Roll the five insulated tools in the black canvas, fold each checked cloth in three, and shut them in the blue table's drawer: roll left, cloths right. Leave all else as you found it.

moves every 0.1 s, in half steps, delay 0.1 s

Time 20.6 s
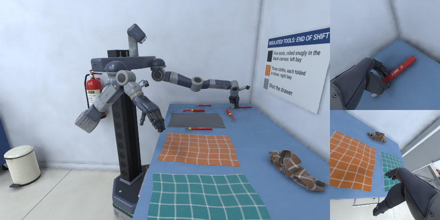C518 R482576430500600500584500446096t515488623i521606624m504606625r487607622l472604602e401575450 L651614615519598496478500402014t516468624i523437625m506440625r490460559l479460554e556557585

R498490502e502490498 L496490502l500499498e502488506
R500474502e502474498 L498476502e502472506
R498460502e502460496 L498458502t501479492m499512495r499499499l500499499e502458502
R496450502e504454494 L496444502t501480493m499511495l500499499e500456496
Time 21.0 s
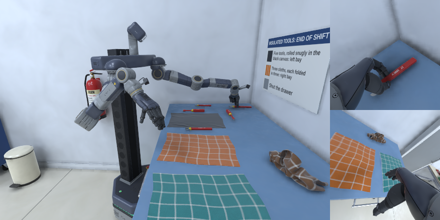C518 R482572431500600500584500446096t515488623i521606624m504606625r487607622l472604602e401573450 L651611615519598496478500402014t516467624i523437625m506440625r490459557l479460552e556554585

R496448500e504452494 L496444502t501477492i499510497m499512495r500499499e500456498
R498456500e504456496 L496452502t502476491i499511497m499513494r500498499e502456502
R500460500e502460498 L496458502t502473489i499513496m500514493l500499500e502458504
R500460502e502460500 L496458502t502472488i498514495m500515492e500458504
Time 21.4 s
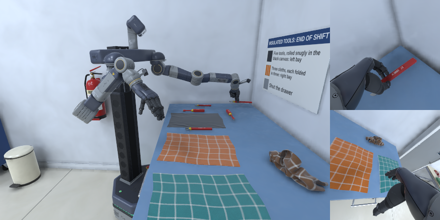C518 R482562431500600500584500446096t515488623i521606624m504606625r487607622l472604602e402563449 L651600615519598496478500402014t515467624i523437625m505440625r490457556l478459551e556545584

R498466502e500464504 L496464502e502458506
R498482502e498478506 L496478500t503472488i498513495e502468508
hold
hold
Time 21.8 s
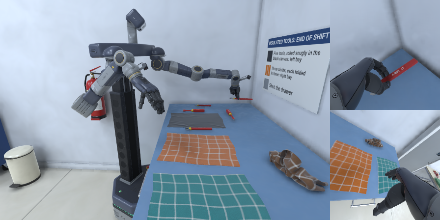C518 R482556431500600500584500446096t515488623i521606624m504606625r487607622l472604602e401555450 L651594615519598496478500402013t515467624i523438625m507440625r490457556l478458551e556537585

R498498500
hold
hold
L492496498498502500500
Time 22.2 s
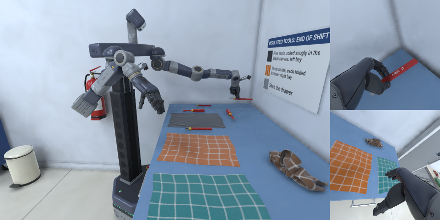C518 R482556431500600500584500446096t515488623i521606624m504606625r487607622l472604602e401555450 L651594615519598496478500402013t515467624i523438625m507440625r490457556l478458551e556537585

L482496493498506500500
L469498486500510500500
L457498480502514500500
L447498473500520498500
